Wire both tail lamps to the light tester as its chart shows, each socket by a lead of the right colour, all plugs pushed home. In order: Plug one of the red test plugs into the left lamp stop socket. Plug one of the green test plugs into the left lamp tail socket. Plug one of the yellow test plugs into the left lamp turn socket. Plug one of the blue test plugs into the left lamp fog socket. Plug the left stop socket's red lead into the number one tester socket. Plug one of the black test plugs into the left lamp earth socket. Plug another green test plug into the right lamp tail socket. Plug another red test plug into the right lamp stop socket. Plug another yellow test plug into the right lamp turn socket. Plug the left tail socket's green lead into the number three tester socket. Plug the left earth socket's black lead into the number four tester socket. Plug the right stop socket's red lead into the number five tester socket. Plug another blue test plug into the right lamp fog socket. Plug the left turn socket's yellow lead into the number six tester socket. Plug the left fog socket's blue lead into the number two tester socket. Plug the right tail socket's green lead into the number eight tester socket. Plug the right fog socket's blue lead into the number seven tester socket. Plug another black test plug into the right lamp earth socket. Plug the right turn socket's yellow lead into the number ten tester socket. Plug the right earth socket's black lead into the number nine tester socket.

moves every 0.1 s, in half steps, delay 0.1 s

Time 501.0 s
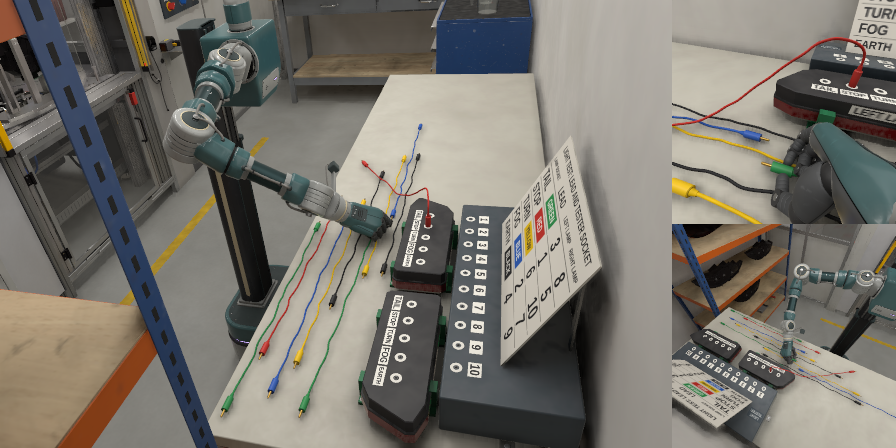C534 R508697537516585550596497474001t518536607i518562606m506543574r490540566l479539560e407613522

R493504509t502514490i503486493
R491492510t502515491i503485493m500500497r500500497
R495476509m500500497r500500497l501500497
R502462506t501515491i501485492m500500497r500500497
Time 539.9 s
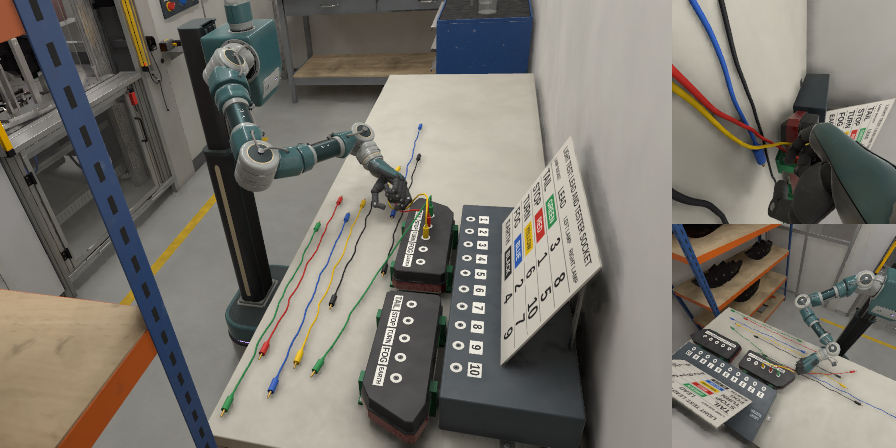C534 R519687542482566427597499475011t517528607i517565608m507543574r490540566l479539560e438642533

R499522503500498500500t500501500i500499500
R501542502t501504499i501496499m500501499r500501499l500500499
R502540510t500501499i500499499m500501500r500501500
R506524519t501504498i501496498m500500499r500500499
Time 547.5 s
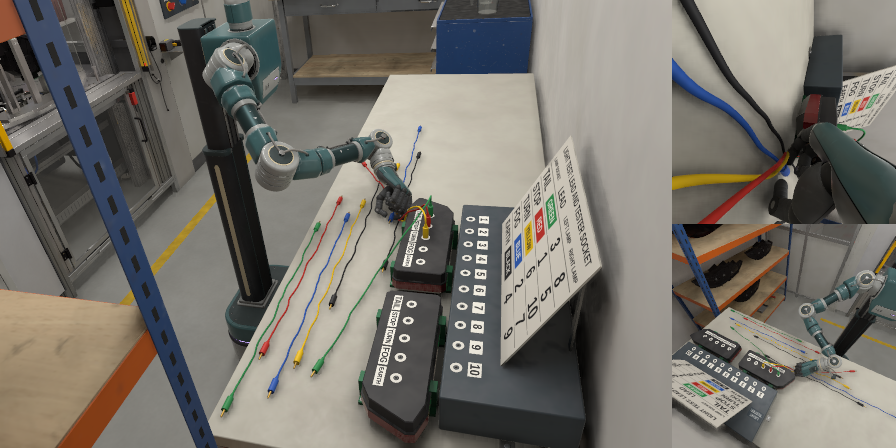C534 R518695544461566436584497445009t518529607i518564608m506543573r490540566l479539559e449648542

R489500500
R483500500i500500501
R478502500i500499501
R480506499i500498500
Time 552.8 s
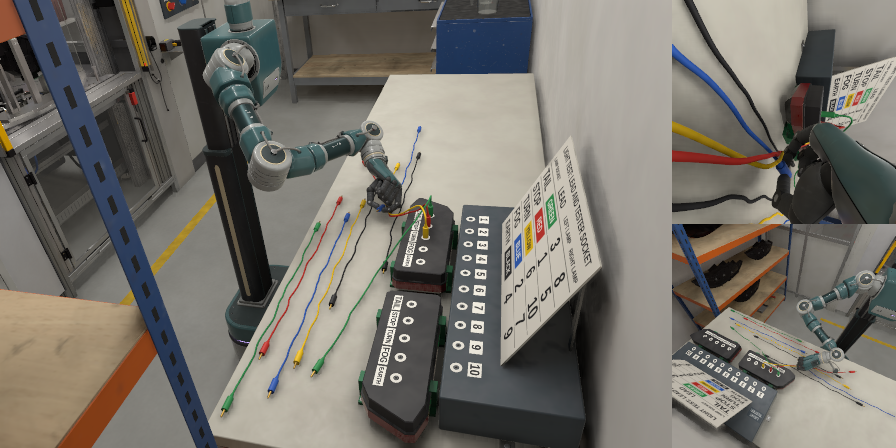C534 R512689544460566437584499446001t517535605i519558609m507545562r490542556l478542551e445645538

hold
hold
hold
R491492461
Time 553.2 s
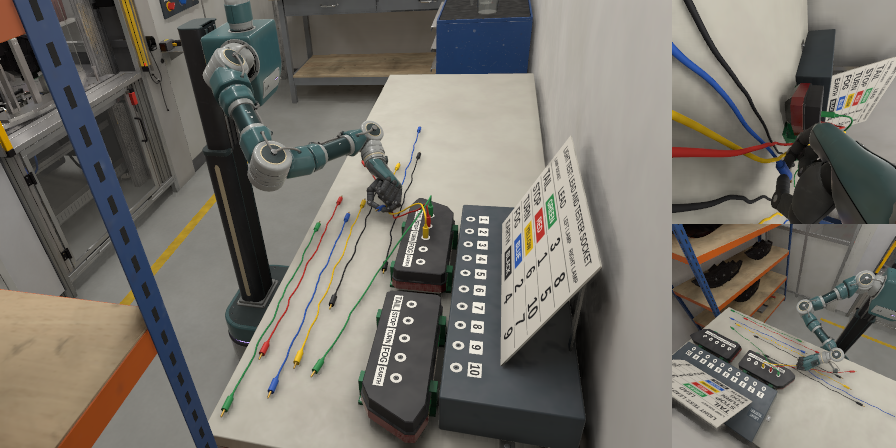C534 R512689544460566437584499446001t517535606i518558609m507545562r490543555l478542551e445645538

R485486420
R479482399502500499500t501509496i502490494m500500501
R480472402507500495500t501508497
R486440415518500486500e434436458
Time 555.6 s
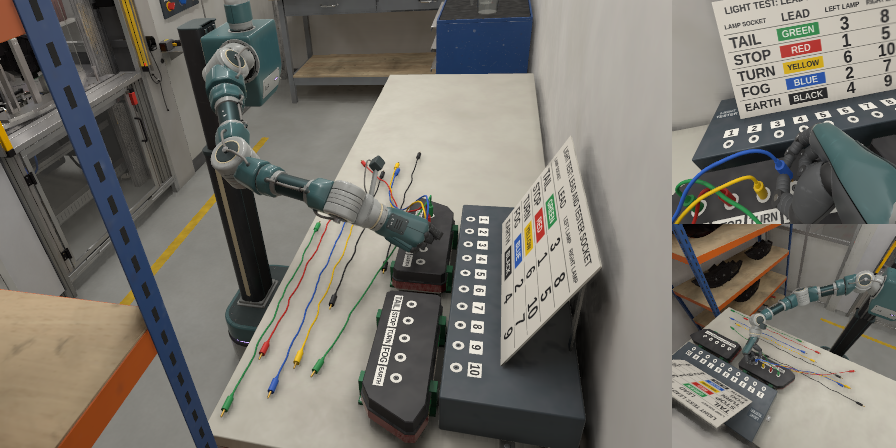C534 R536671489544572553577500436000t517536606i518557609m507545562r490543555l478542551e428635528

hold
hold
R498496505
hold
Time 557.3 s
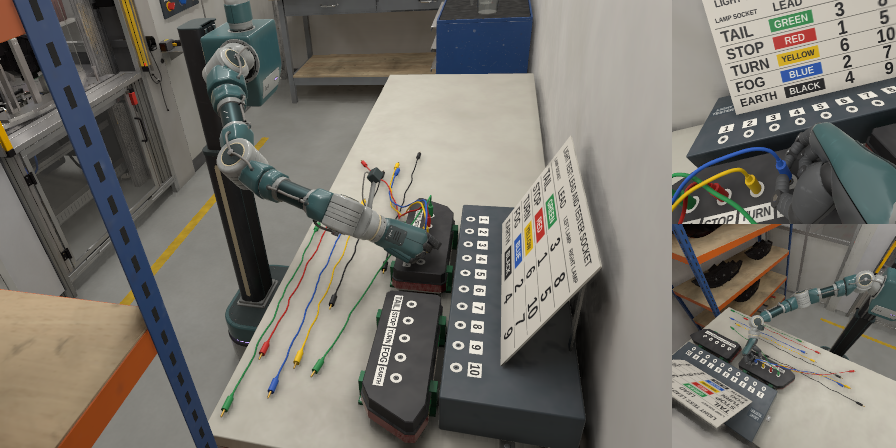C534 R535676488545569557577502436001t518535606i518557609m507545562r490543555l478542551e431638530

Rt502516491i504484489
Rt501517490i504483488
Rt501518489i504482487
R494504502495500504500
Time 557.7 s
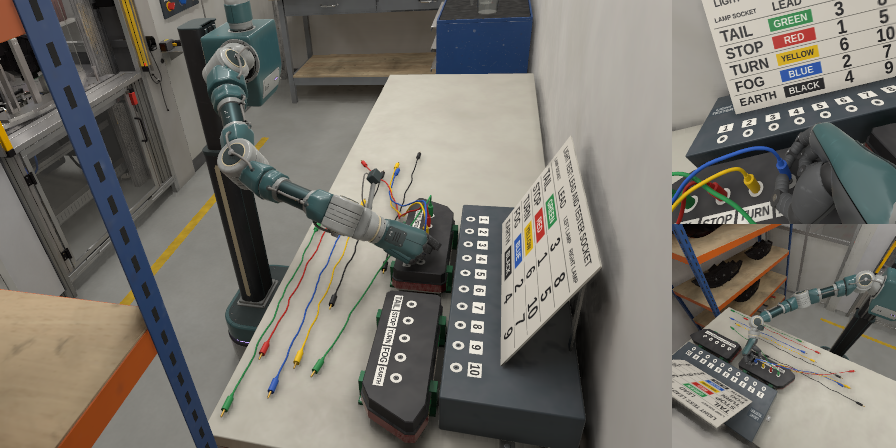C534 R535677488545568557577502437001t518535606i518557609m507545563r490543555l478542551e431638530

R494508502475498523500
R494514502455498537500
R494510500464500529500
hold
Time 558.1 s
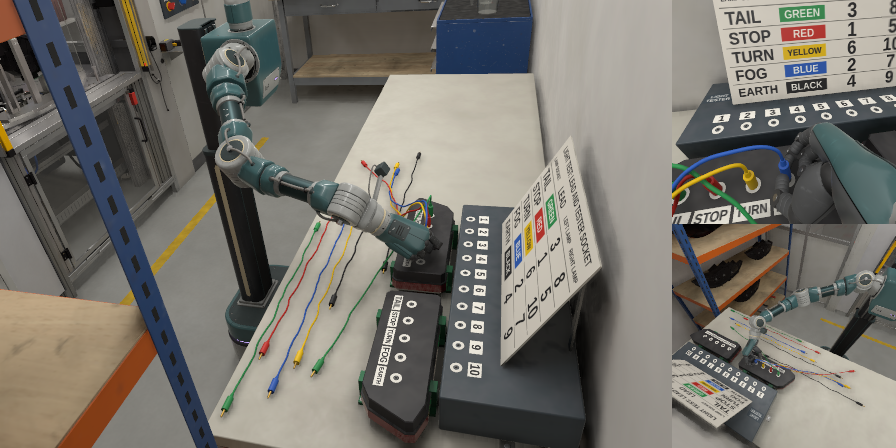C534 R535678488533585542578501437001t518536605i519558609m507545563r490543555l478542551e430634528

hold
hold
R493510499497500503500
hold
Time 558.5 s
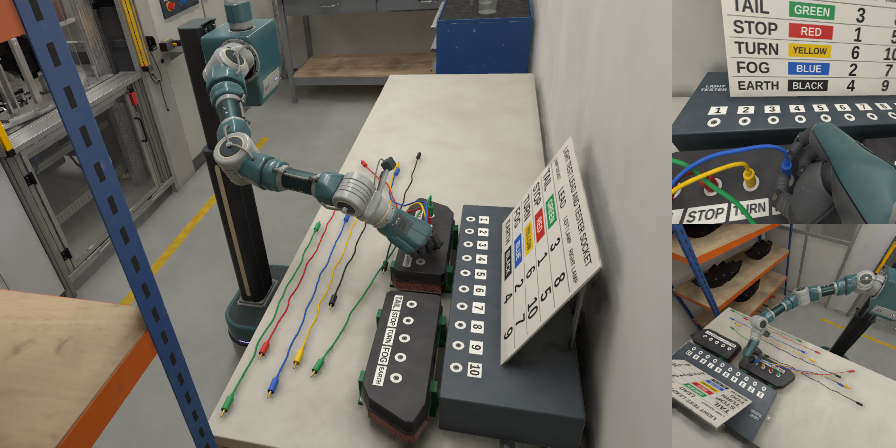C534 R535678488531586540578501437001t519536605i519557609m507545563r490543555l478542551e430633528

hold
hold
R494504502t500509496i502490494
R497500503500500500500t500500499i500499500
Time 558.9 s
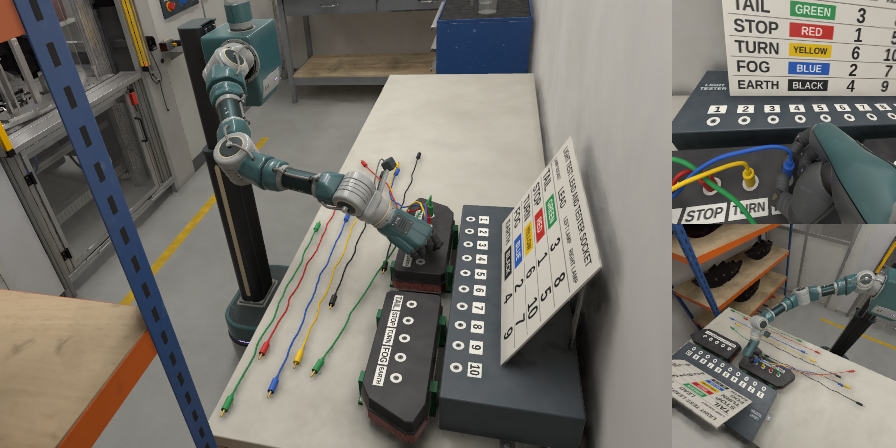C534 R535678487531587539578501437000t519536605i519557609m507545563r490543555l478542551e430633528

Rt500499500i500501500
R497498503t500498500i499502500
Rt500498500i500502500
Rt500497501i500503500
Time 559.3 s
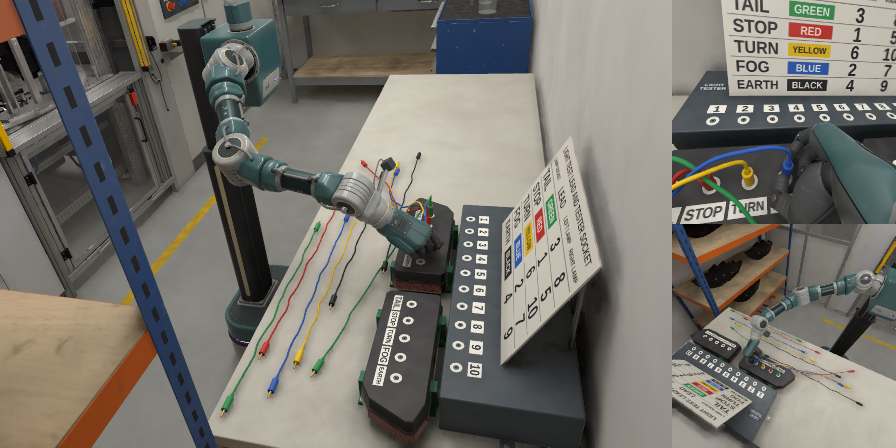C534 R534678487531587539578501437003t519534605i519559609m507545563r490543555l478542551e430633528

Rt499492502i499508499m500499504r500498504l500498503
Ri499506499m500498507r500499503l500499503
Rt499497500m500498507r500498506l500499503
Rt499501500i499500500m500500506r500499503l501498505
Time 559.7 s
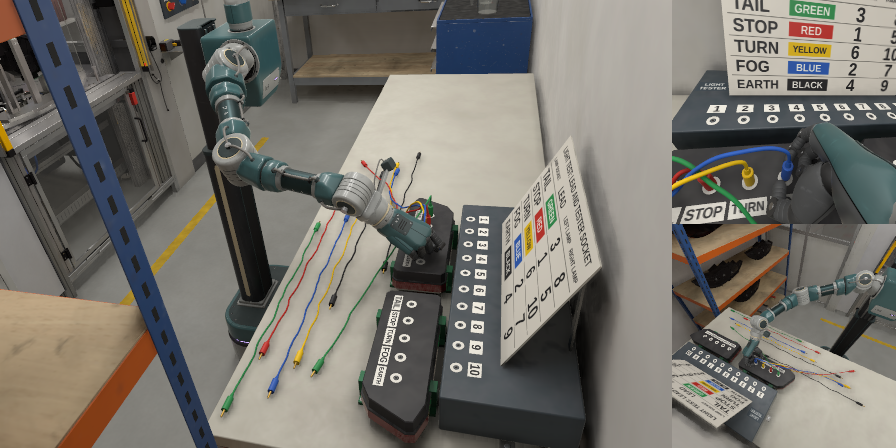C534 R534678487531587539578501437013t519527607i518566608m507544568r490542558l478541553e430633527

R500496504m500500505r500497504l501499503
R497486503502500495500r500498503l500500503
R494476502507500491500r500499503l500500502
R494470500509500490500
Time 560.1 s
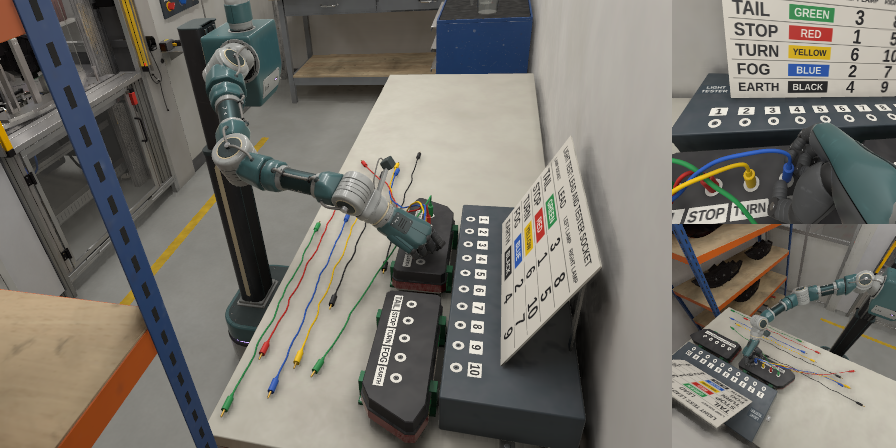C534 R535676488533585541578500437011t518528607i517566608m507543574r490539563l478540557e429633527

R494472500507500491500r500500502
R496482501504500494500r500501501l501500501
R497492503r500501501
Rr500501501
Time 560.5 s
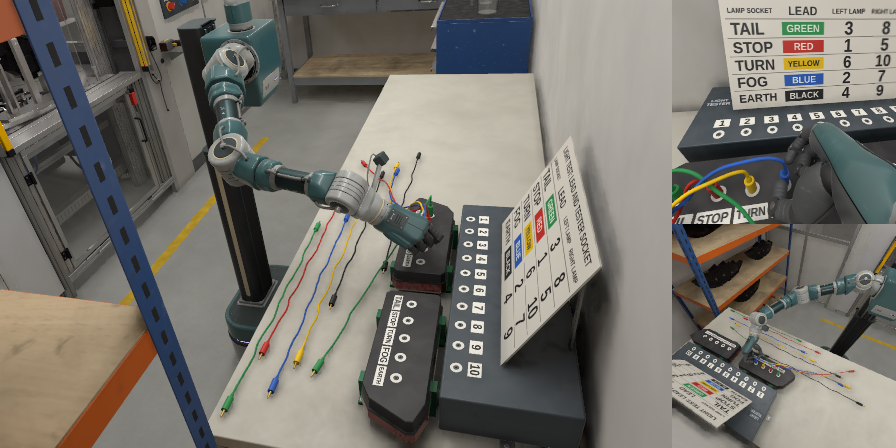C534 R534672487537582544578499437011t518528607i517566608m507543574r490540565l479540559e428633527

Rl500499501
Rt500503500i501497500
Rt500505500i501495500
Ri501495500
Ri500495500
Ri500495500
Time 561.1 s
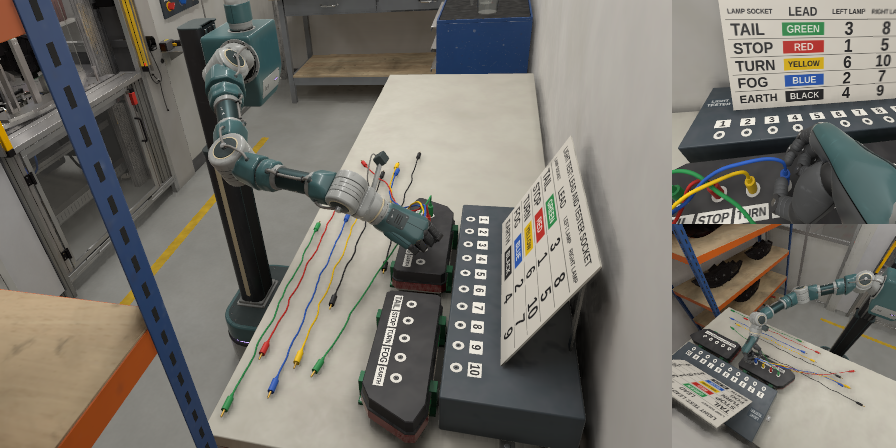C534 R534672487537582544578499437005t518532607i518562608m507543574r490540566l479539560e428633527

Rt500501500i501495500
Rt500502500i501495500
Rt500503500i500499500
Rt500503497i500496497l500500499
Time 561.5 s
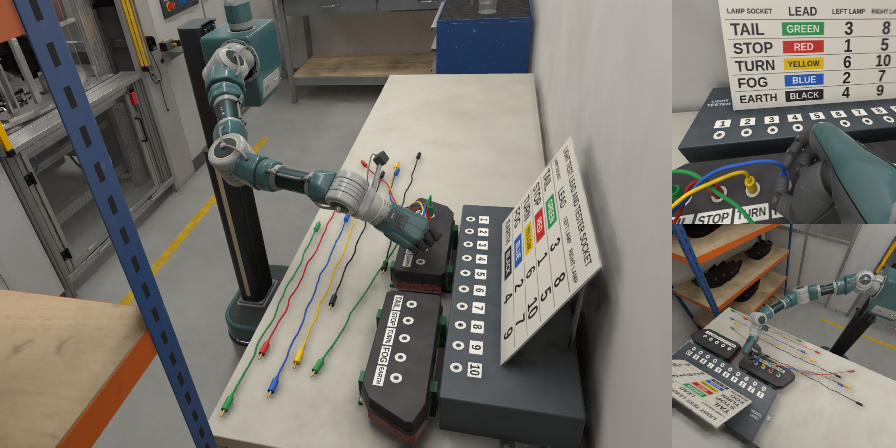C534 R534672487537582544578499437001t518534607i519557609m507543574r490540566l479539560e428633527

Rt501510494i502489493m500500497r500500497l501501498
Rt502516489i504483488l501500497
Rt502518489i504483488m500500497r500500497l501501497
Rt502519489i504481488m500500497r500500497
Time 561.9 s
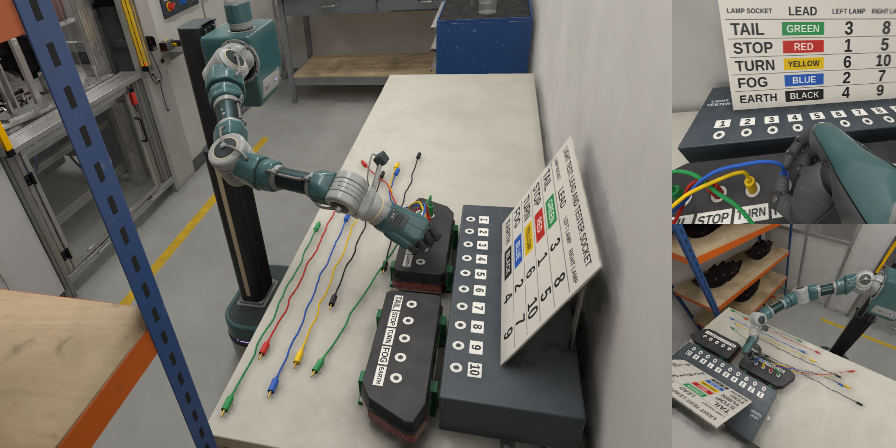C534 R534672487537582544578499437001t518534607i519557608m507543572r490540564l479539558e428633527

Rm500500497r500500497l501500498
Rt502519488m500500497r500500497l500500498
Rm500500497r500500497l500500498
hold
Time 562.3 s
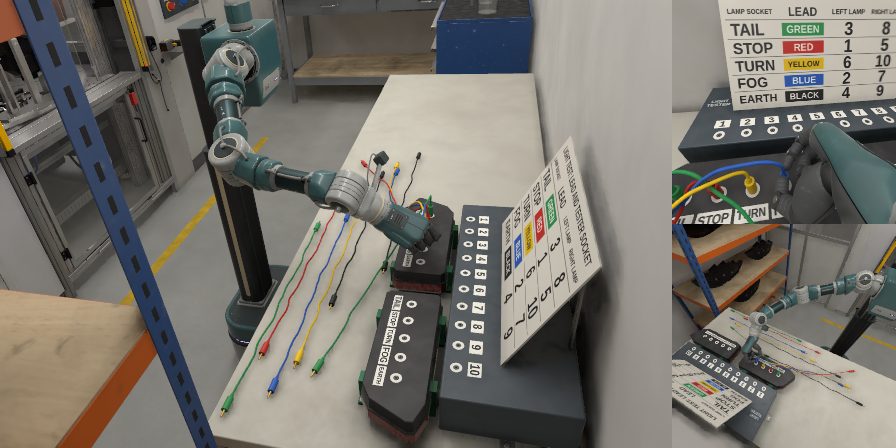C534 R534672487537582544578499437001t518534607i518556609m507543567r490540559l479540554e428633527

Ri504482487m500500497r500501497l500501498
hold
R497504503
R497510503m500501498r499501499l500501498
R498516505
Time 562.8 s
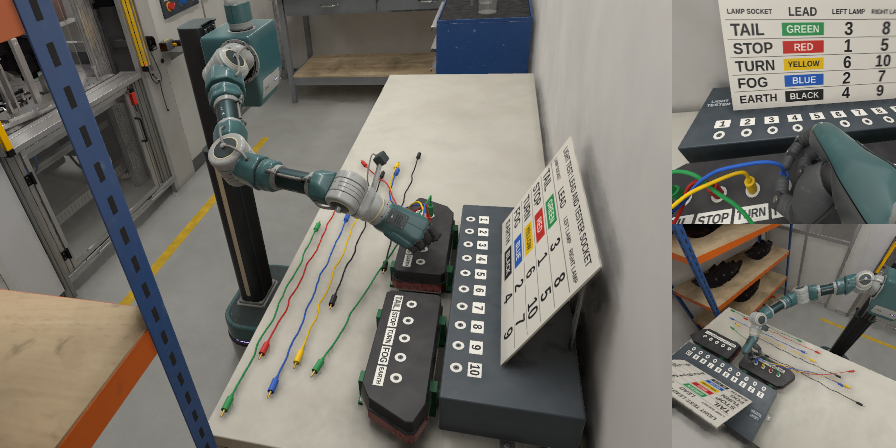C534 R534672487537581544578499437001t518534607i519556609m507543565r490541557l479541552e428633527

R500520504
R500522504m500501499r500501499
R500522504
R498524505
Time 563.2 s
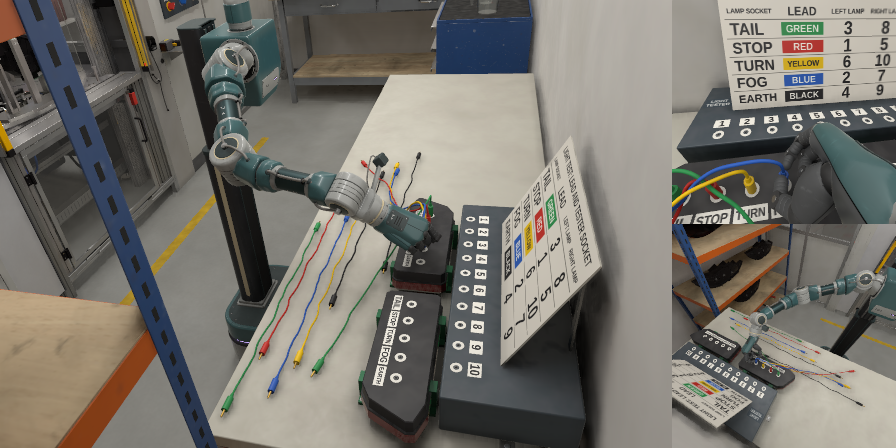C534 R534673487538581544577498437002t519533607i519556608m507545563r490542556l478542551e429634527

R498524505
hold
hold
hold
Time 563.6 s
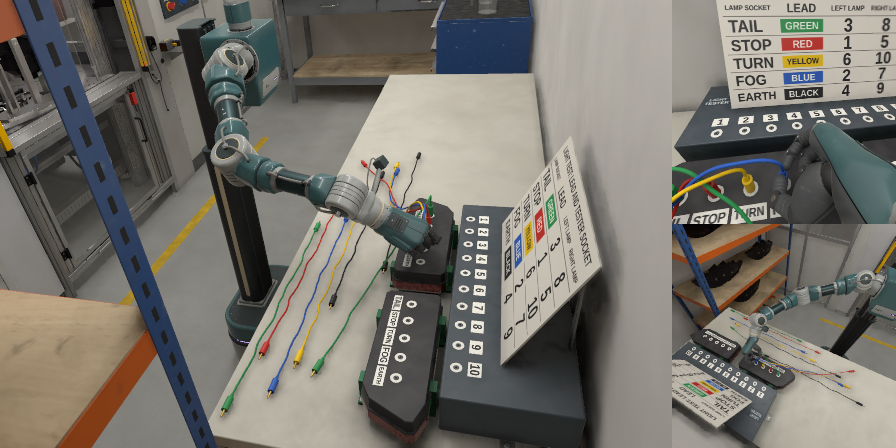C534 R534674487538581544577499437002t520533607i519556607m507545562r490542556l478542551e429634528

hold
R498506505500500500500t499511494i501491495
R500498504t500499500i500499500
R500496504i500501500
Rt500498500i500502500
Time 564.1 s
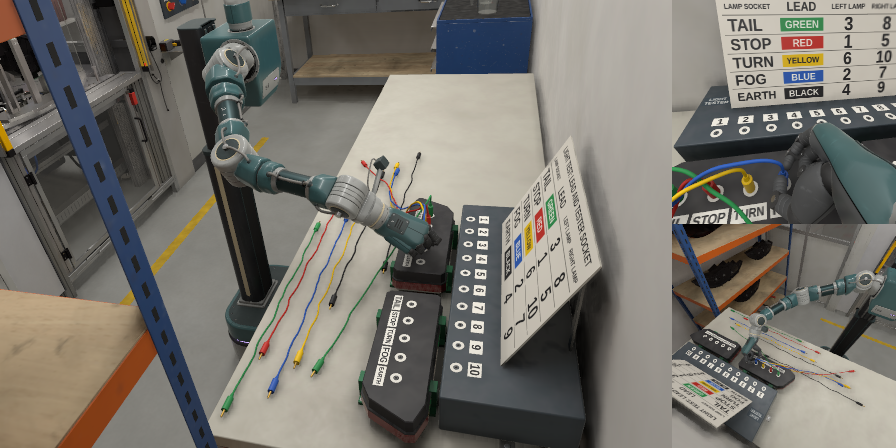C534 R534674487538581545577499437003t520533607i519556608m507545562r490542556l478542551e429634528

Rt500497500i500503500
R496494501t500497500i500503500
R487480490t499495500i499507500m500499504r500500503l500499503
R478464478t498498499i499507500m500498507r500499504
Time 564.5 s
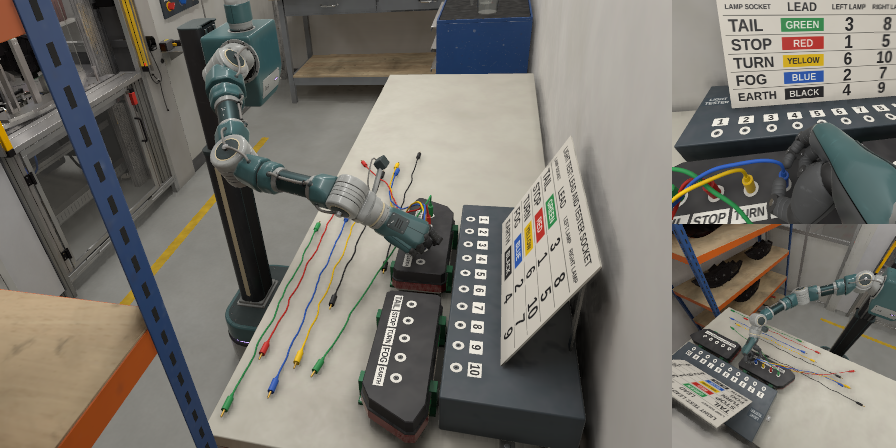C534 R534674487538581545577499437007t520530607i519559607m507545563r490542556l478541551e428634528

R474442474m500499508r500497504l501498506e496470489
R475426475t499501500m500499507r500499505l500499504
R480410482m500500505l500500503
R484410487r500500504l500500502
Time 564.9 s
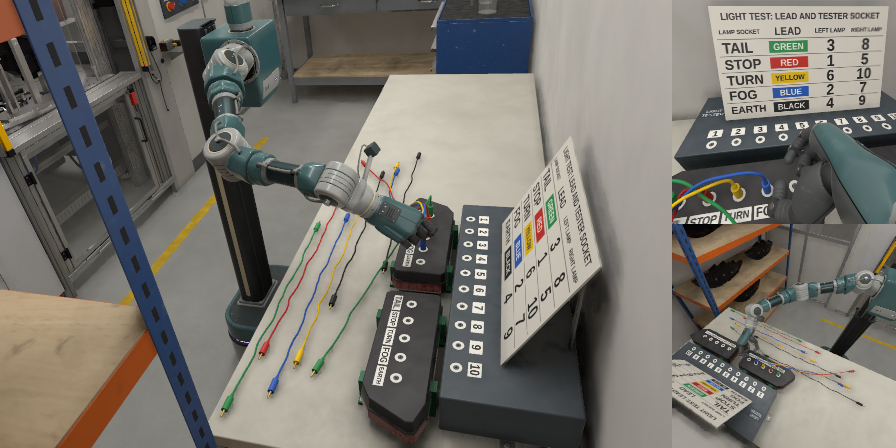C534 R529661481538581545577499437011t518528606i518566608m507543572r490540562l478539557e426629525

R489440494r500500502
Rr500500502l501500502
Rr500500502
Rl501500501
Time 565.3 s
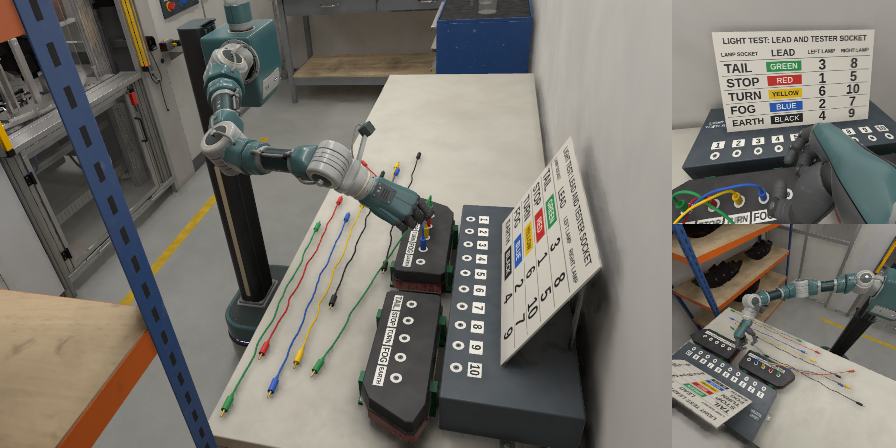C534 R528651479538581545577499437011t518528607i518566608m507543574r490540565l479540559e426624524

hold
B500497500
B500491500
B500483500
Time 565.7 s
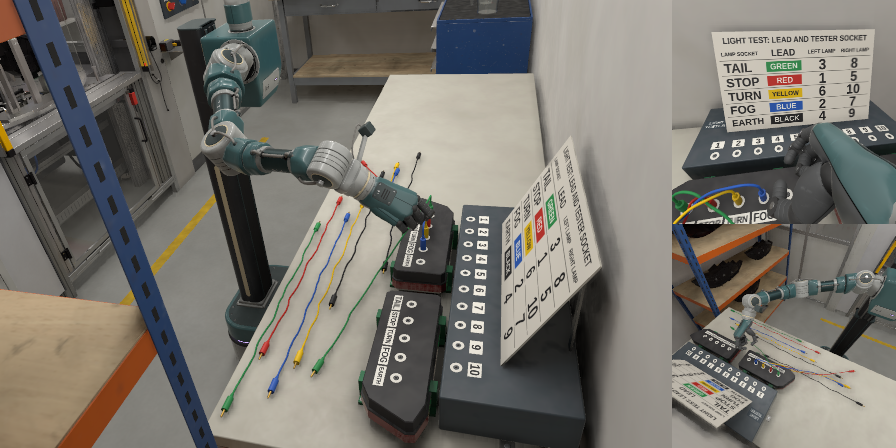C534 R528651479538581544577499437011t518528607i518566608m507543574r490540566l479540559e426624524

B500476500
B501471500
B501466500
B501462500
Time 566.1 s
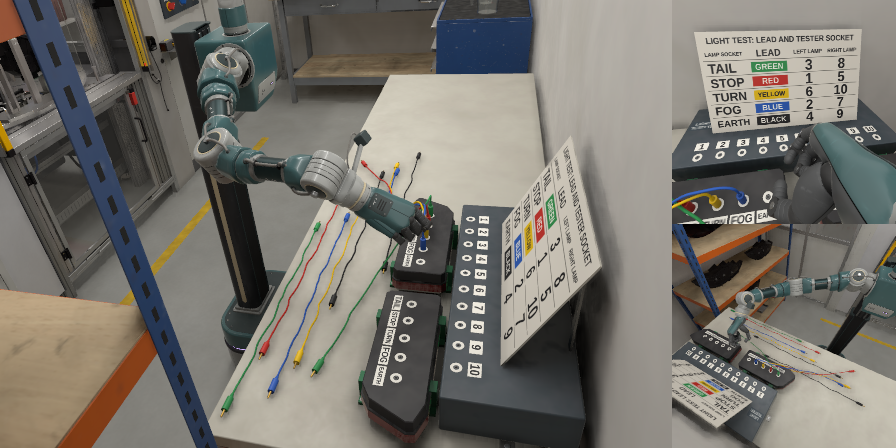C534 R525651466538581545577499437011t518528607i518566608m507543574r490540566l479540559e423624511

B500458500
B500456499
B500455499
B501455500
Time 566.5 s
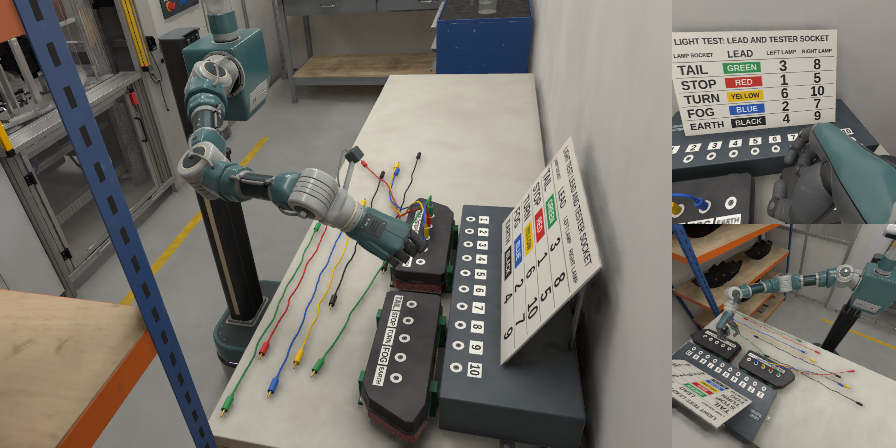C534 R520651448538581545577499437011t518528607i518566608m507543574r490540566l479540559e418624493

B501455500
B501457500
B500460500
R498496505 B500464500
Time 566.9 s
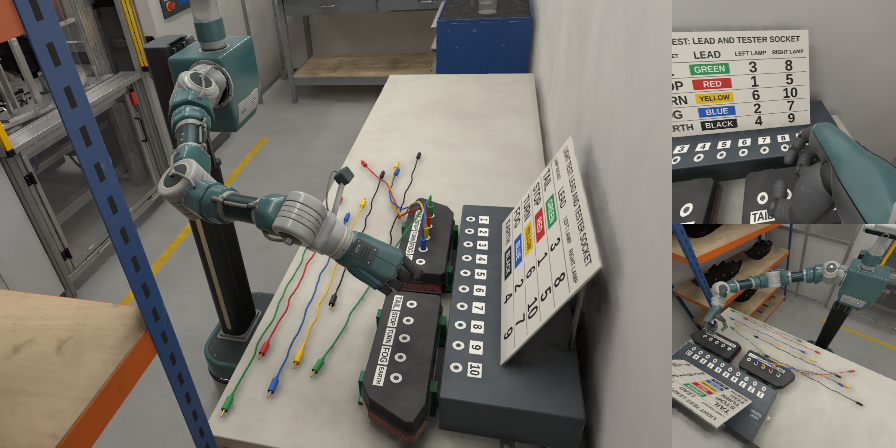C534 R516651430538581545577499437011t518528607i518566608m507543574r490540566l479540559e414624476

B500469499
B501474499
B501480500
B500487500
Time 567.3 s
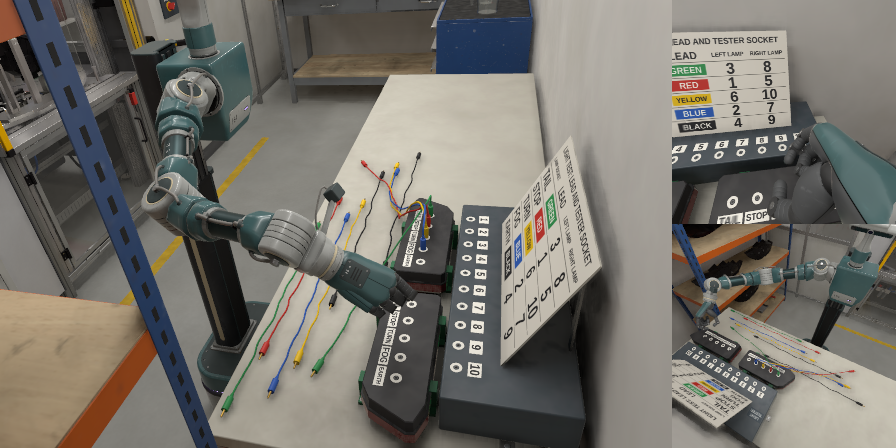C534 R512651419538581545577499436011t518528607i518566608m507543574r490540566l479540559e411624464

B500494500
hold
hold
hold
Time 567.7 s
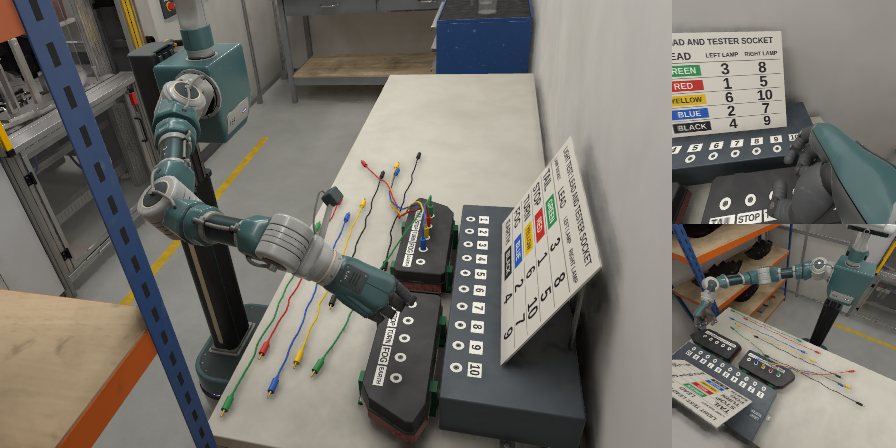C534 R512651418538581544577499437011t518528607i518566608m507543574r490540566l479540559e410624463

hold
hold
hold
hold
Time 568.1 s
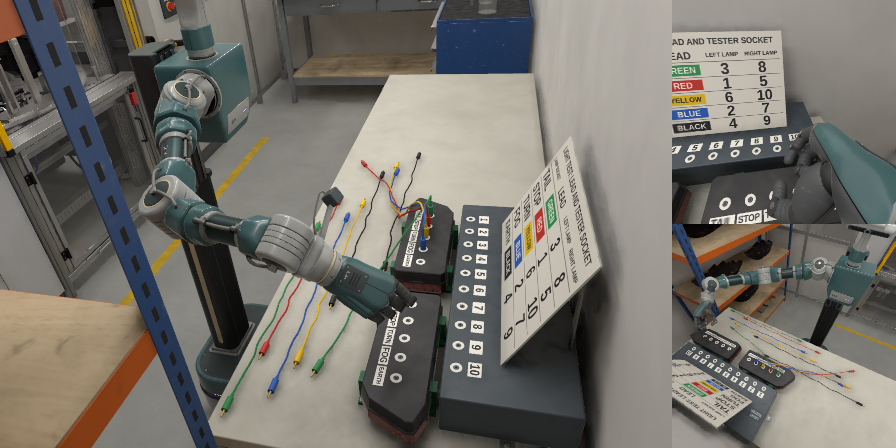C534 R512651417538581545577499436011t518528607i518566608m507543574r490540566l479540559e410624463

R498490555500492500500
R497486607498484501500
R494496631498482501500
R494508631500482500500
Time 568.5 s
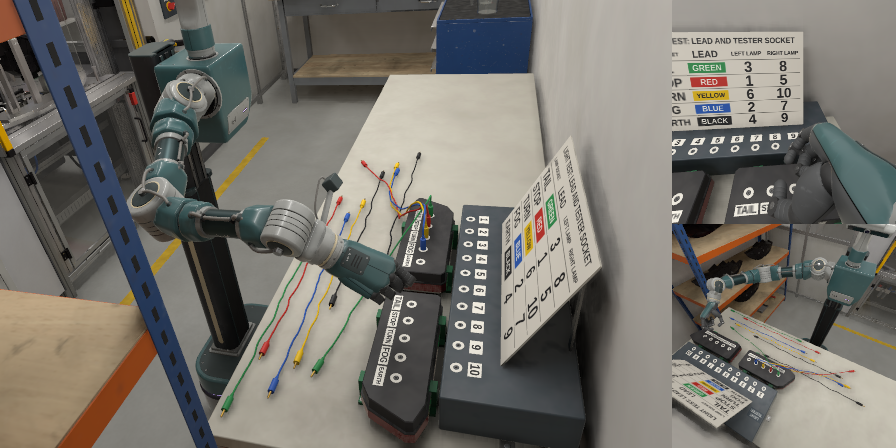C534 R512650431534582546582498442011t518528607i518566608m507543574r490540566l479540559e404624462

R495518633500482500500
R495520633500482500500
R495520633500482500500e478488498
R494518631501482502500
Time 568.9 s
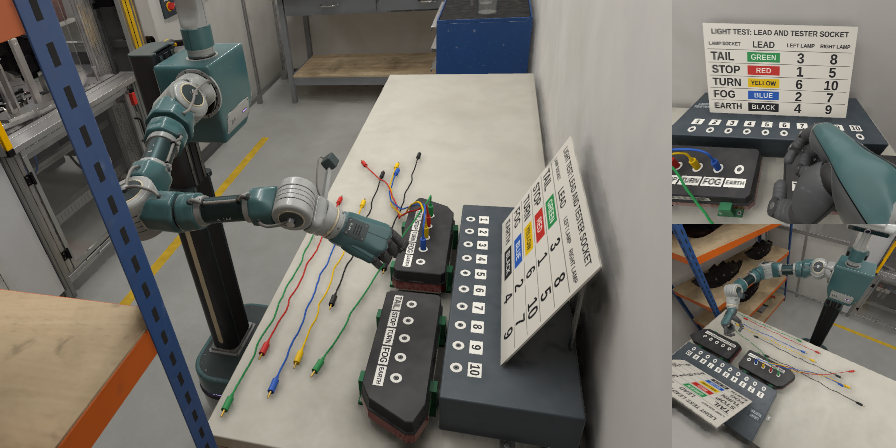C534 R511654462527582550589498454011t518528607i518566608m507543574r490540566l479540559e393622461

R494516631498482501500
R495520633498482501500
R495520633500482500500
R494520631501482502500
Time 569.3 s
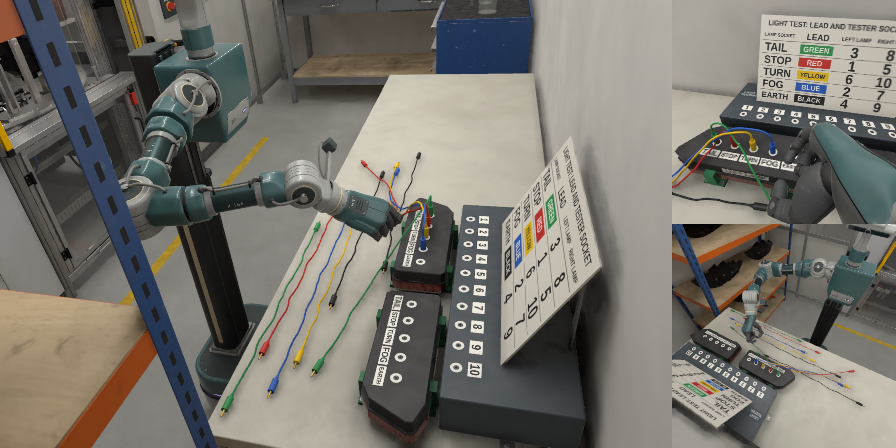C534 R510658490520583552594498466011t518528607i518566608m507543574r490540566l479540559e394624462

R496518631500482500500
R496518631498482501500
R494520631498482501500
R494518631500482500500
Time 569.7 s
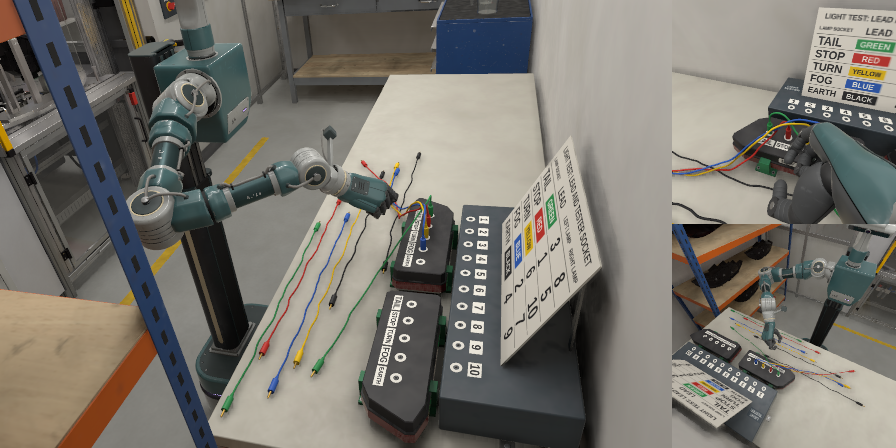C534 R509662514514583554597499477011t518528607i518566608m507543574r490540566l479540559e400630464

R494518631500482500500
R496518631498482501500
R496518631498482501500e567550538
R496520631498482501500e569548544
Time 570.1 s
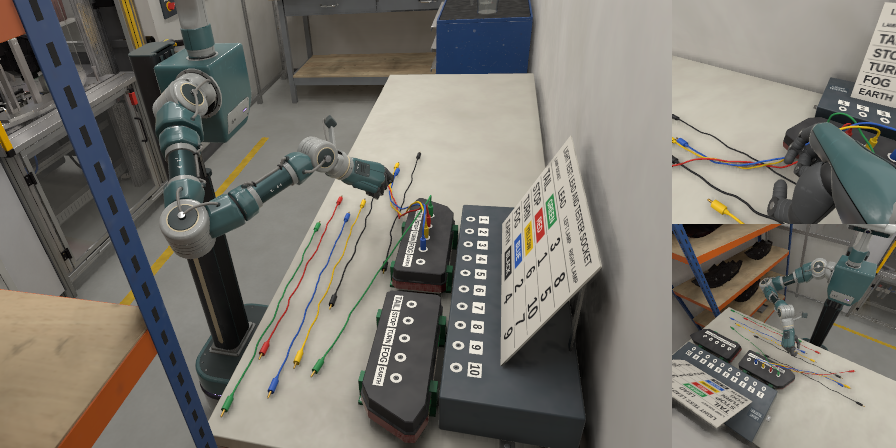C534 R508666542506584554600499490011t518528607i518566608m507543574r490540566l479540559e412642469

R494520631500482500500
R494520631500482500500
R496518631498482501500
R496518631498482501500
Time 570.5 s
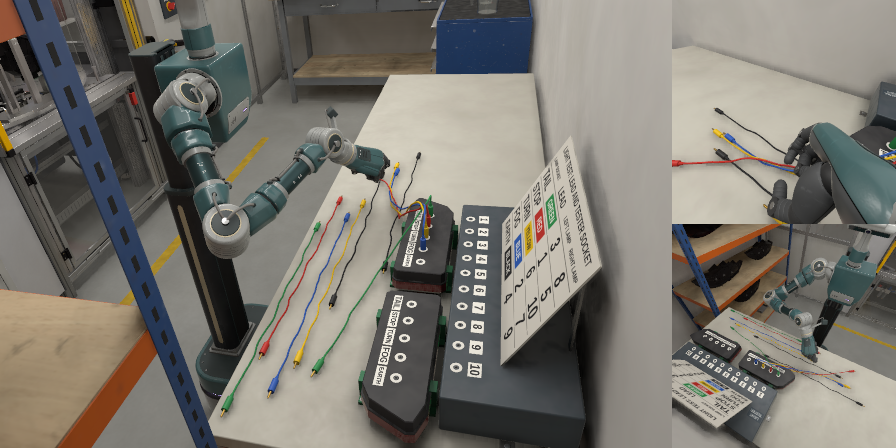C534 R507670569499584554600499504011t518528607i518566608m507543574r490540566l479540559e427653481

R494520631500482500500
R494520631500484500500
R496520631497484499500e560522586
R495522629497482499500e556514587
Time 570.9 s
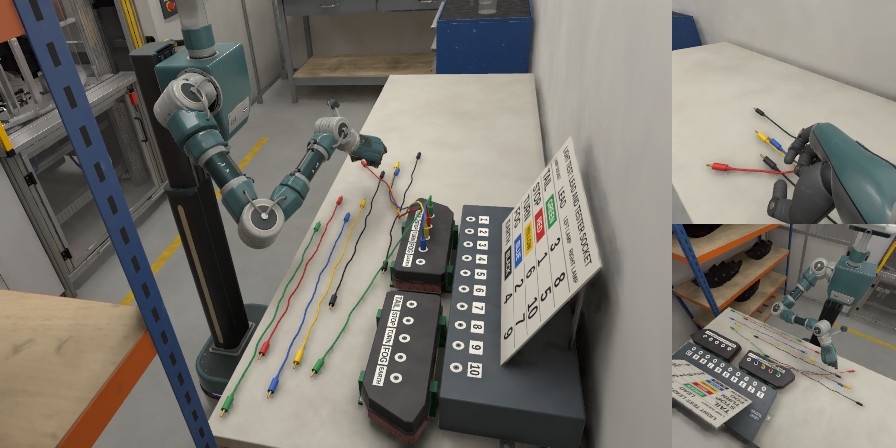C534 R506675601491585553598500518011t518528607i518566608m507543574r490540566l479540559e445662503

R495530618500482500500e543514582
R495542601500484500500
R497560562500488500500
R498570522500492500500
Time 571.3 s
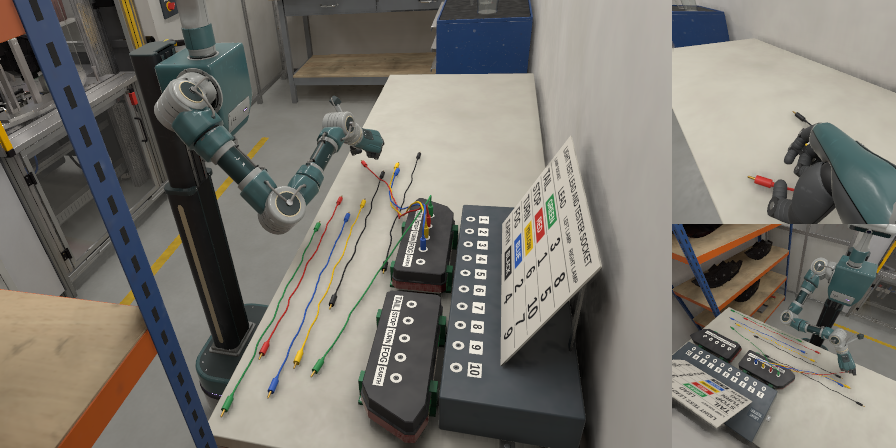C534 R505682621484585551596500529011t518528607i518566608m507543574r490540566l479540559e451664516

R498550501
hold
hold
hold
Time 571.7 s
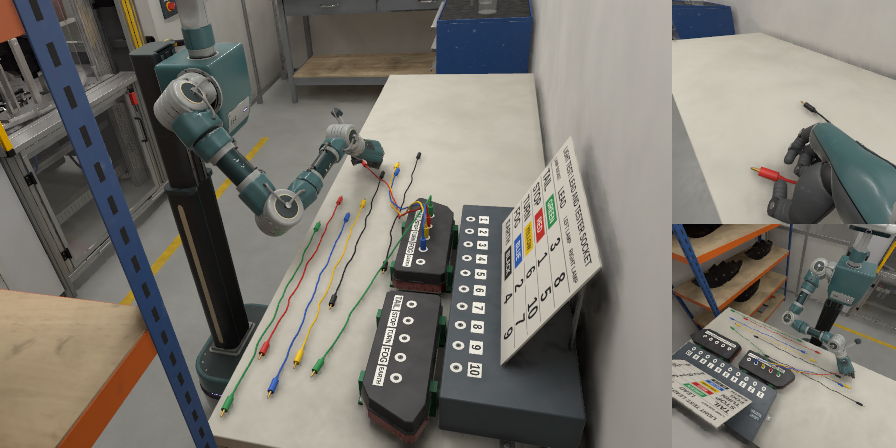C534 R505690621483585550595500531011t518528607i518566608m507543574r490540566l479540559e449667518

hold
hold
R500500500
R500502500
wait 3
R494514517t500501499i500499500
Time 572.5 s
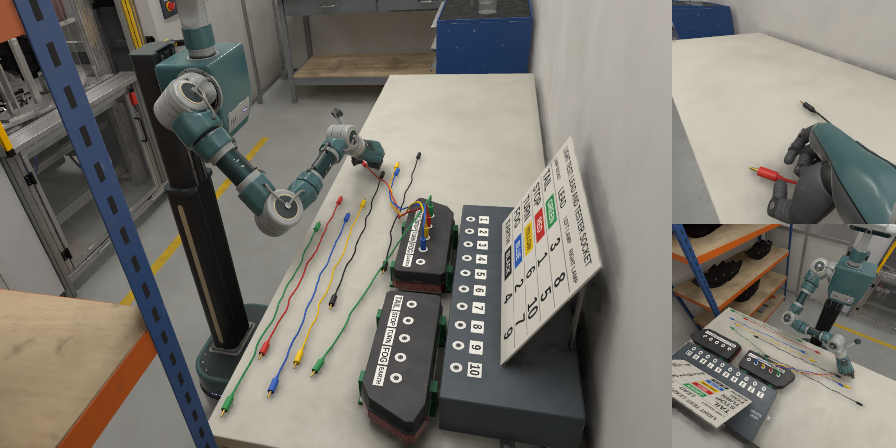C534 R506691621483585550595500531011t518528607i518566608m507543574r490540566l479540559e449667518

R488526530t500504498i501496499m500500499r500500498l500500499
R488532530t500501500i500499500m499500501r500500499l500499500
R494528517t500504499i500497499m500500499r500500499l500500499
R497518508499500498500t499499501i499501501m500500501r500500501l500500501
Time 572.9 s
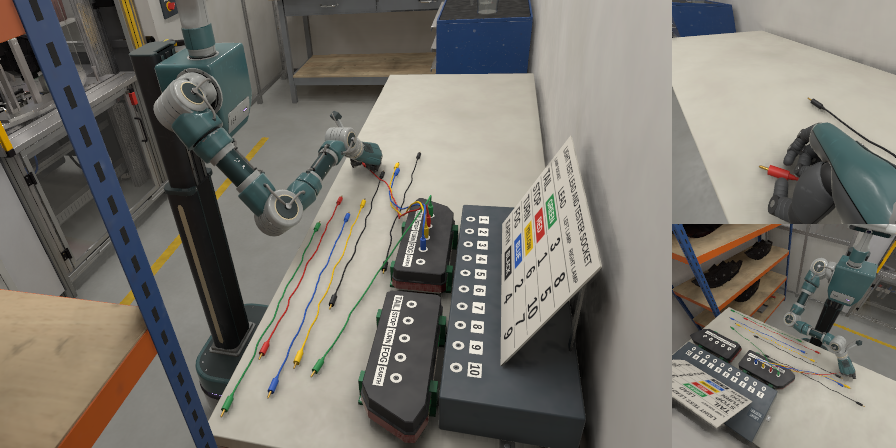C534 R504695625483585550595500531007t518531606i518563607m506543573r490540565l479539559e448670521

hold
hold
hold
Rt500501501i500498501
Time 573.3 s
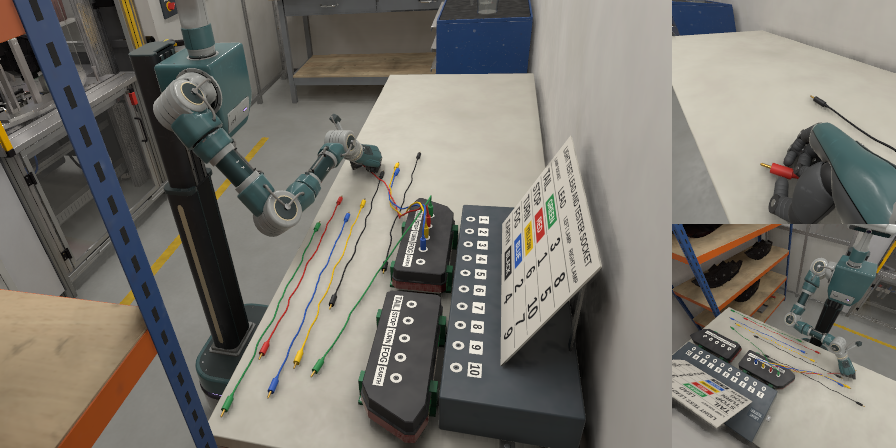C534 R504697626484585550595499531007t518531606i518563607m507543574r490540566l479539560e447670522

Rt500504501i501496501
hold
Ri500495500
Rt499502500i500495500
